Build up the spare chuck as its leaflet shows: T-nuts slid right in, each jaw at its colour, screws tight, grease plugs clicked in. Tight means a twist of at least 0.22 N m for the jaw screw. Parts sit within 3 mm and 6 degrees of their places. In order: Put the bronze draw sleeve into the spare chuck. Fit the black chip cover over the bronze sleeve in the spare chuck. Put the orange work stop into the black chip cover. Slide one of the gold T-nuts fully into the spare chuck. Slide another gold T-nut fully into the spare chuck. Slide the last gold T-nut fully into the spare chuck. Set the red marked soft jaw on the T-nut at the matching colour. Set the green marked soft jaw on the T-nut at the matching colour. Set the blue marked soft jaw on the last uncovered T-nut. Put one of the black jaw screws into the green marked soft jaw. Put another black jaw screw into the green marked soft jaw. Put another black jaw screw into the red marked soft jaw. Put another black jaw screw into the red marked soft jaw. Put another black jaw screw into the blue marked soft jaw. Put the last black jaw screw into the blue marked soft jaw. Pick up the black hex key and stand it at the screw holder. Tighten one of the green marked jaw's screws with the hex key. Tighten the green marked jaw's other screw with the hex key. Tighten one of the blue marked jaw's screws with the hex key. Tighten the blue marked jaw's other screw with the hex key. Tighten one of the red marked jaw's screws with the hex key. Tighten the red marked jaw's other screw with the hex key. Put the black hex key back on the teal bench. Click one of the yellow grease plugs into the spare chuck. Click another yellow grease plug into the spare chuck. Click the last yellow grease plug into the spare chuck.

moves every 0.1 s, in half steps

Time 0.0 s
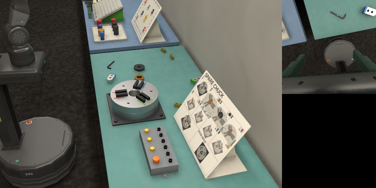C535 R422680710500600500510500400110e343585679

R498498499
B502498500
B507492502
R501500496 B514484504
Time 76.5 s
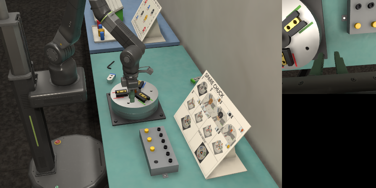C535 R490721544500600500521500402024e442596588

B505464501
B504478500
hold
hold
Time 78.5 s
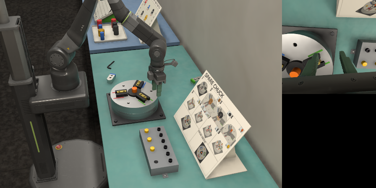C535 R521724568500600499536499407048e458600592

R587520581502490501500
R589518576500490500500
R592516572501492498500
R595514571501492498500
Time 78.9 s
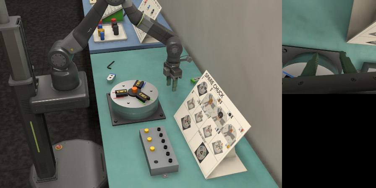C535 R542729584499600499542500409048e471610600

R598514568501492498500
R600514567501494498500
R598512566501494498500
R598512566501492498500
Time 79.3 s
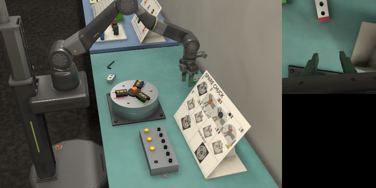C535 R564732599500600499547500412048e483623608

R599516564501492498500
R594526560503494499500
R574546550503496499500
R550562533501496498500
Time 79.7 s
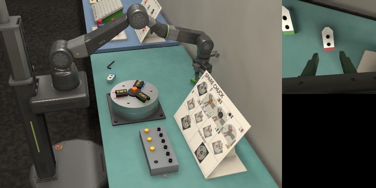C535 R582740611499600500550500414048e495644615

R526556517
R509540505
R500518500
hold
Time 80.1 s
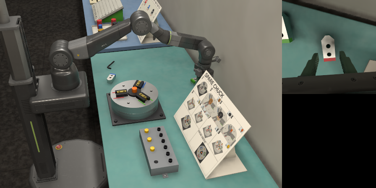C535 R585747612500600500551500414048e499653616

hold
hold
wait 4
R496514499
R496530501
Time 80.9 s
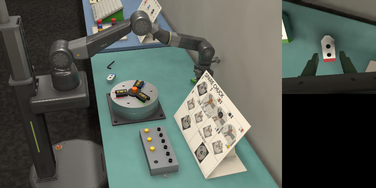C535 R584749612500600500551500414048e499653616

R497540501
R497540501500498500500
R498536499
R498526499
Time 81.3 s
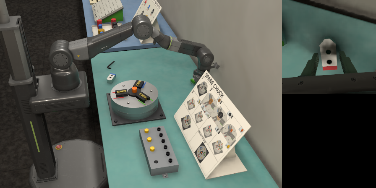C535 R584758612500600500552500414048e500658616

R498514499
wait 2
R497498501500500500472
R497498501
hold
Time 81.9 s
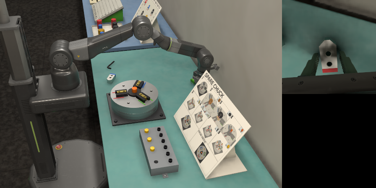C535 R584759612500600500552500414048e501660616

hold
hold
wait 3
R498482499
R494462498
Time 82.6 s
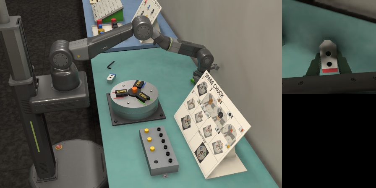C535 R584758612500600500552500414034e501659616

R478436495500502500500
R457420490500504500500
R426426482500506500500
R401444474500508500500
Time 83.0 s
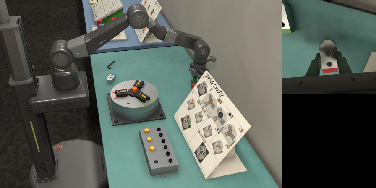C535 R575744610500600500549500413034e494641615

R387458471500510500500
R385462471499510502500
R384464470499510502500
R384466468499510502500
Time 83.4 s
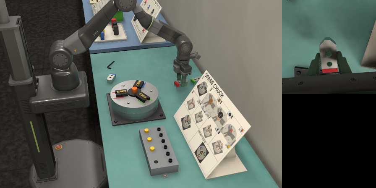C535 R551736603500600500543500410034e479619611

R386466469499510502500
R385466471499510502500
R385464471500510500500
R385464471500510500500
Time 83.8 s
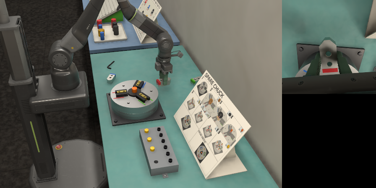C535 R526729597500600500536500407034e463603608

R385466471499510502500
R385466471499510502500
R385464471500510500500
R385464471500510500500
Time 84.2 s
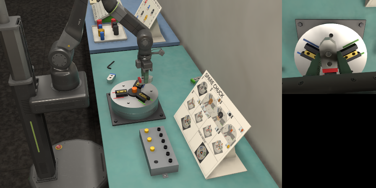C535 R502722590501600500529500404034e444592604

R385468471499510502500
R390476470499510502500
R407506476499508502500
R432536482500506500500
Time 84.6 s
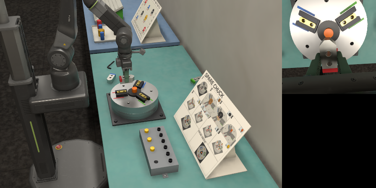C535 R478718584500600500522500402034e426585601

R465544491
R486536498
R498520499
R500506500
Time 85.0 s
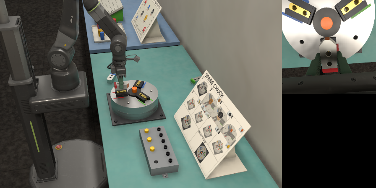C535 R474726583500600500521500402034e432587601

hold
hold
R500512500504500501500
R501526498508500503500
R501528496508500503500
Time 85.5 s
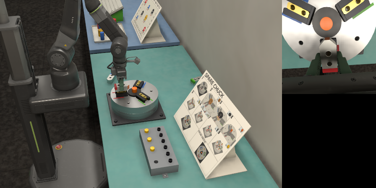C535 R474729583499600503521503402034e436588600

R501518498
R497506501503500499500
R496500505
R497500508
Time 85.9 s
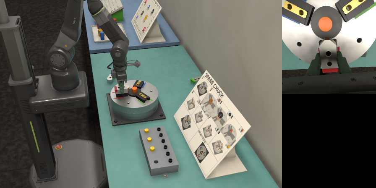C535 R474732583499600505521505402034e439590599

hold
R499500504496500501500
R499502502494500500500
R498502499494500498500
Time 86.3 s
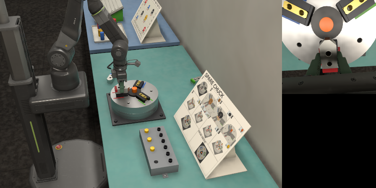C535 R474732583499600502521502402034e439590600

R498502499496500499500
hold
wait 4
R500502500
hold
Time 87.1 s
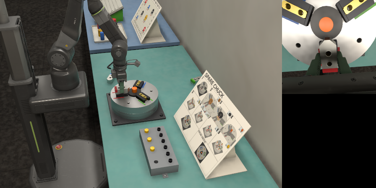C535 R474732583500600500521500402034e440590601

hold
R498502499500500500510
hold
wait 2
R499500502
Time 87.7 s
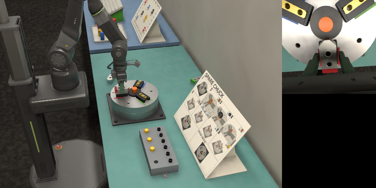C535 R474733583500600500521500402044e440590600

hold
hold
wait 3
R498492499
R498476499
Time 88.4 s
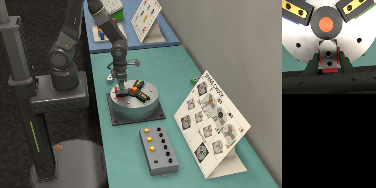C535 R474732583500600500521500402044e439590601

R507462504
R519450513500498500500
R542460526500496500504
R572486543500494500500
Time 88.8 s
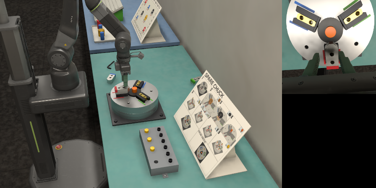C535 R481723587500600500523500403044e432587602

R594506554500494500500
R603512559500492500500
R603512559500492500500
R603512559501492498500
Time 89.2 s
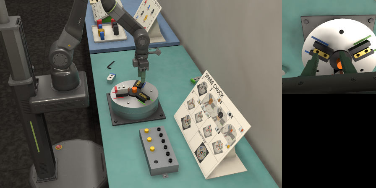C535 R503726600499600499528500404048e446593608

R603512559501492498500
R600510560501492498500
R601510558500492500500
R601510558500492500500
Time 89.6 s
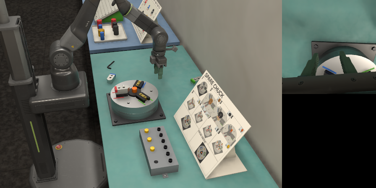C535 R526728612499600499534499406048e460602615

R603512559503492499500
R601512558503492499500
R601510558501492498500
R603510559501494498500
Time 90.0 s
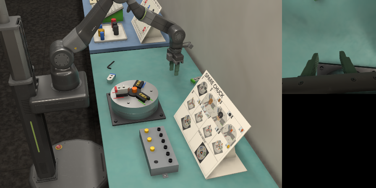C535 R548731625499600500539500408048e473614622

R603510559501494498500
R601512558501492498500
R601514558501492498500
R601516557501492498500
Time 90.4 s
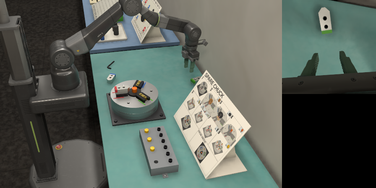C535 R571734638499600500544500410048e486633629

R587532550501492498500
R563554538
R539560521501498498500
R516548508
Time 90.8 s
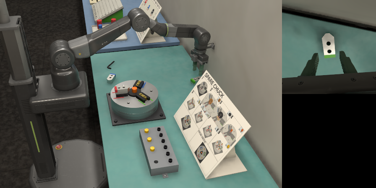C535 R584745645499600499547500412048e496656634

R504528501
R498510499
R498502499
hold
hold
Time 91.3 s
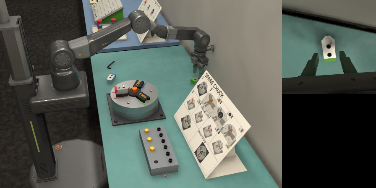C535 R584748645500600500547500412048e496659634

hold
hold
R497496497
hold
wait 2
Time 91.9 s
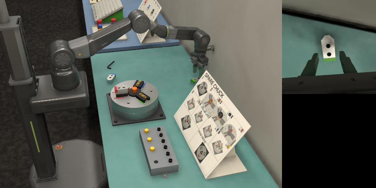C535 R584747645500600500547500412048e496658634

R498514499
R498528499500498500500
R499538502
R499538502
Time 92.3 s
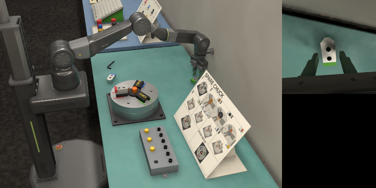C535 R584754645500600500548500412048e497662634

R498536499
R496528499
R498514499
hold
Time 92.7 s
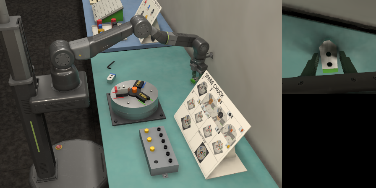C535 R584759646500600500548500412048e498666635

hold
R496498499500500500472
hold
R498498499
hold
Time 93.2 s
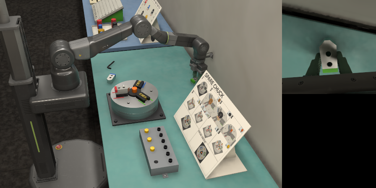C535 R584759645500600500548500412034e498666635

hold
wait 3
R497482497
R492466493500496500500
R472454476500482500500
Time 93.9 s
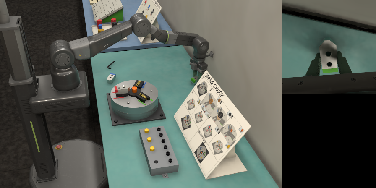C535 R583756645500600500549500413034e497663634

R449450456500468500500
R428452436500456500500
R415458426500448500500
R410462422500444500500
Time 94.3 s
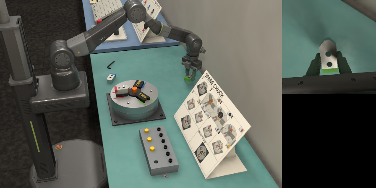C535 R569747633500600500573500432034e490639627

R408462421499444502500
R408462421499444502500
R410462422499444502500
R410462422500442500500
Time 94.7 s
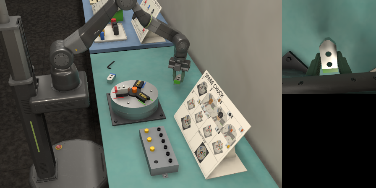C535 R550739616500600500595500468034e479620618

R410462422500442500500
R411462420499444502500
R412464423497444501500
R412464423498444499500
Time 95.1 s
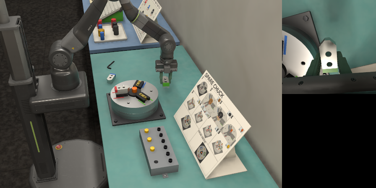C535 R530732599500600500599500511034e466606609

R410462422500444500500
R410462422499444502500
R413466425499444502500
R424476435500452500500
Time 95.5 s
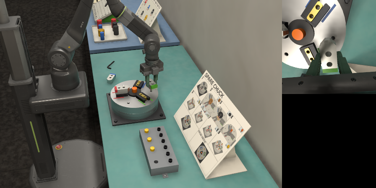C535 R511724582500600500586500551034e452596600

R439488448500462500500
R464506469497476501500
R484520486497490501500
R495518496
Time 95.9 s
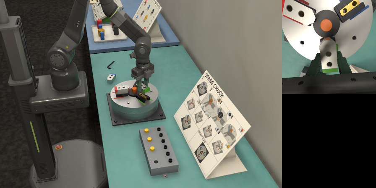C535 R502725574500600500575500567034e449594596

hold
hold
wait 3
R499498504
hold
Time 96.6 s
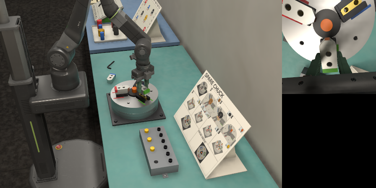C535 R502726574500600500575500566034e450595596

hold
hold
R498512499499500502500
R498526499496500505500
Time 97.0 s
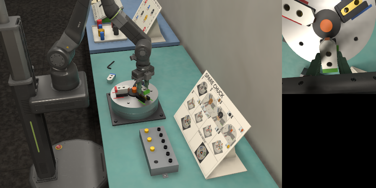C535 R502728574498600499575502566034e451595596

R500526500494500504500
R499516502497498503500
R497506501
R496500499
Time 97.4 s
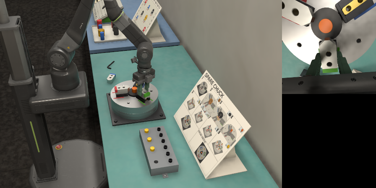C535 R502732574496600497574505567034e455598597

R493500496
hold
R496500499501502498500
R498500499504500495500
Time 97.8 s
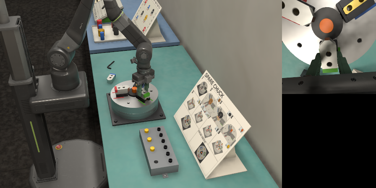C535 R502732574498600498575503567034e455598596

R498502499504500495500
R497502501503500497500
hold
R497500501
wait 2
R499500502500500500510
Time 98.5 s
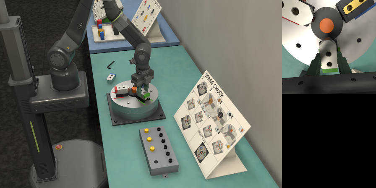C535 R502732574500600500574500567034e454597596

hold
hold
R497500501
hold
hold
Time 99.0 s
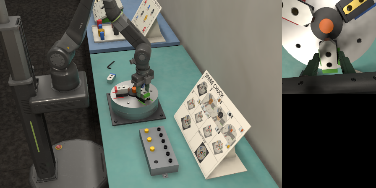C535 R502733574500600500574500567044e454598596

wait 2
R498490499
R498476499
R497454501
R497430501
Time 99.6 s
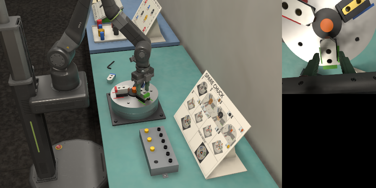C535 R502728574500600500574500567044e450595596

R497426501
R498442499
R500466500
hold
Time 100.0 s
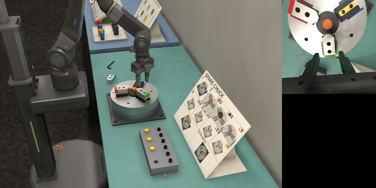C535 R502715574500600500574500567044e441591597

hold
R497500501
hold
B500498500
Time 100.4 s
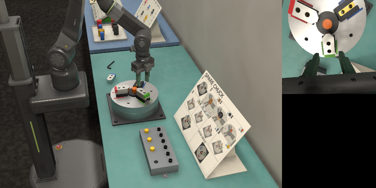C535 R502715574500600500574500567044e441591597

B499492500
B499484500
B498475501
B498467501
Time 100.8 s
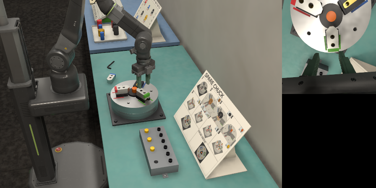C535 R503715567500600500574500567044e442591591

B497459501
B497453501
B496446501
B496441501
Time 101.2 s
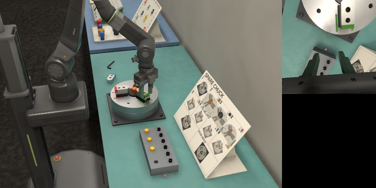C535 R506715546500600500574500567044e445591571

B496437501
B496434501
B495431502
B495430502
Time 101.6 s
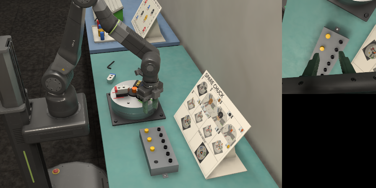C535 R511715517500600500574500567044e449591543

B495429501
B495430501
B495433502
B496436502
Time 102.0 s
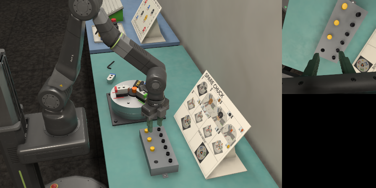C535 R515715488500600500574500568044e453591513

B496440501
B496445501
B497451501
B497457501
